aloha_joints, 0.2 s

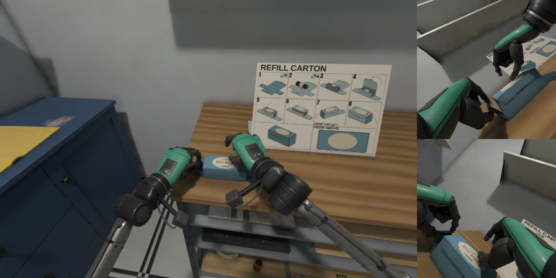R joints 36 34 -45 118 -7 -37 47, 572 -6 80, 64 33 -69, 62 32 72, 14, tips 15 27 124, 15 67 125, 6 43 75, -10 40 66, -21 39 60. L joints 4 13 -10 122 28 -26 -15, 551 94 46, 71 -31 -64, -58 26 -77, 8, tips 14 -31 124, 16 -64 125, 6 -44 74, -10 -40 66, -21 -39 60. Torso joints 188. Base. Camera 176 10 427, 79 9 -61, 10 -99 -2
[0.063, 0.221, -0.183, 2.136, 0.490, -0.446, -0.267, 0.08, 0.014, -0.031, 0.124, 0.016, -0.064, 0.125, 0.006, -0.044, 0.074, -0.010, -0.040, 0.066, -0.021, -0.039, 0.060, 0.629, 0.588, -0.781, 2.067, -0.120, -0.649, 0.826, 0.14, 0.015, 0.027, 0.124, 0.015, 0.067, 0.125, 0.006, 0.043, 0.075, -0.010, 0.040, 0.066, -0.021, 0.039, 0.060, 0.188, 0.000, 0.000, 0.000]

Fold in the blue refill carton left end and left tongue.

[0.064, 0.217, -0.199, 2.121, 0.470, -0.428, -0.258, 0.08, 0.015, -0.031, 0.124, 0.016, -0.063, 0.125, 0.006, -0.043, 0.074, -0.010, -0.040, 0.067, -0.021, -0.039, 0.060, 0.624, 0.586, -0.785, 2.054, -0.125, -0.644, 0.827, 0.34, 0.014, 0.007, 0.126, 0.015, 0.068, 0.125, 0.006, 0.043, 0.075, -0.011, 0.040, 0.066, -0.020, 0.039, 0.060, 0.188, 0.000, 0.000, 0.000]
